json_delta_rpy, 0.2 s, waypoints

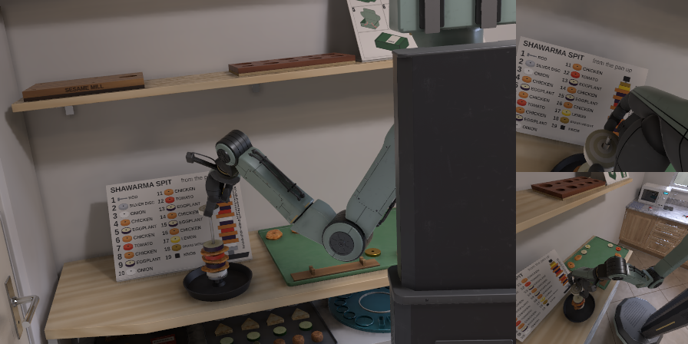R 359 569 1110, 0 36 -93, 100 9 3, 32, tips 21 21 132, 21 91 134, 8 54 77, -14 51 68. Base. Camera -1034 226 1617, 95 13 -28, 11 -99 -9

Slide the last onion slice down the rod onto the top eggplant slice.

{"arm": {"position": {"x": -0.4, "y": -0.6, "z": -81.1}, "rotation": {"roll": -0.3, "pitch": 0.2, "yaw": -0.6}, "grip": 0.14, "thumb": {"thumb_x": 0.8, "thumb_y": 4.2, "thumb_z": -1.2}, "index": {"index_x": 0.6, "index_y": -4.5, "index_z": -0.9}, "middle": {"middle_x": -0.1, "middle_y": -0.5, "middle_z": 0.4}, "ring": {"ring_x": 0.5, "ring_y": -0.4, "ring_z": 0.8}}, "base": {"forward": -0.1, "left": -0.1, "turn_left": 0.0}}
